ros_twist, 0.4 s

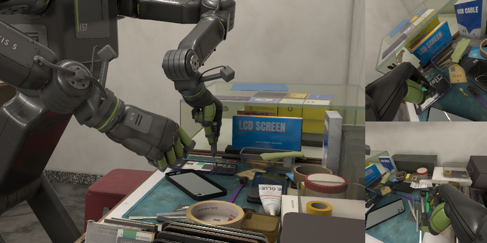R 370 -243 135, 0 65 -76, 100 0 0, 16, tips 17 25 107, 17 69 108, 6 44 74, -10 40 66, -21 39 59. L 384 61 95, 8 2 -100, -19 -98 -3, 2, tips 17 -34 124, 16 -56 126, 6 -45 62, -10 -44 55, -20 -38 54. Base. Camera 609 -901 349, -29 93 -21, 95 30 -1

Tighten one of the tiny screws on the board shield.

right_twist: {linear: {x: 0.000, y: -0.001, z: 0.000}, angular: {x: 0.00, y: 0.00, z: 0.00}}
right_gripper: {position: 0.016}
right_thumb: {thumb_x: 0.000, thumb_y: 0.000, thumb_z: 0.000}
right_index: {index_x: 0.000, index_y: 0.000, index_z: 0.000}
right_middle: {middle_x: 0.000, middle_y: 0.000, middle_z: 0.000}
right_ring: {ring_x: 0.000, ring_y: 0.000, ring_z: 0.000}
right_little: {little_x: 0.000, little_y: 0.000, little_z: 0.000}
left_twist: {linear: {x: -0.002, y: -0.004, z: -0.007}, angular: {x: 0.01, y: 0.00, z: 1.46}}
left_gripper: {position: 0.000}
left_thumb: {thumb_x: 0.000, thumb_y: 0.000, thumb_z: 0.000}
left_index: {index_x: 0.000, index_y: 0.000, index_z: 0.000}
left_middle: {middle_x: 0.000, middle_y: 0.000, middle_z: 0.000}
left_ring: {ring_x: 0.000, ring_y: 0.000, ring_z: 0.000}
left_little: {little_x: 0.000, little_y: 0.000, little_z: 0.000}
cmd_vel: {linear: {x: 0.000, y: 0.000}, angular: {z: 0.000}}
